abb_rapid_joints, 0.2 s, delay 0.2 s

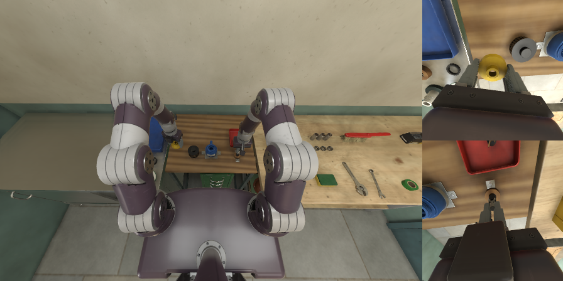R joints -3 35 33 96 1 17 2, 423 -170 79, 0 0 -100, 1 -100 0, 11. L joints 3 31 29 94 0 25 161, 445 207 123, 0 0 -100, -28 -96 0, 58. Torso joints 872. Base. Head 0 57. Camera 14 0 834, 54 0 -84, 0 -100 0
T_ROB_R: MoveAbsJ [-2.9,35.1,32.7,95.7,0.7,16.6,1.6], vmax, fine, tool0;
T_ROB_R: g_MoveTo 10.6;
T_ROB_L: MoveAbsJ [2.7,31.3,29.3,94.4,-0.2,25.1,161.2], vmax, fine, tool0;
T_ROB_L: g_MoveTo 57.6;
Set_torso [871.8];
Set_base [0.0,0.0,0.0];
Set_head [0.1,57.3];

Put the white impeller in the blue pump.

T_ROB_R: MoveAbsJ [-9.0,28.1,28.8,98.0,0.5,25.3,8.0], vmax, fine, tool0;
T_ROB_R: g_MoveTo 0.0;
T_ROB_L: MoveAbsJ [2.7,31.4,29.2,94.3,-0.2,25.2,161.2], vmax, fine, tool0;
T_ROB_L: g_MoveTo 46.8;
